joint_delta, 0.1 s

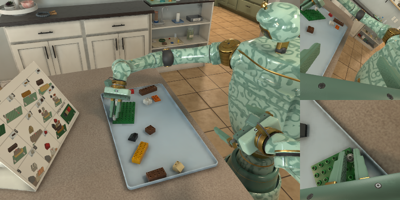R joints 76 51 -58 74 -110 77 -55, 650 -313 36, 41 46 -79, 74 -67 0, 15. L joints 58 40 -16 108 -86 100 -45, 431 138 246, -16 -95 -26, -92 5 40, 110. Torso joints 283. Base. Camera 923 513 707, -40 -72 -57, -88 48 0

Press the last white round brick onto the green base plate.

R500500500501500500501513 B500500500
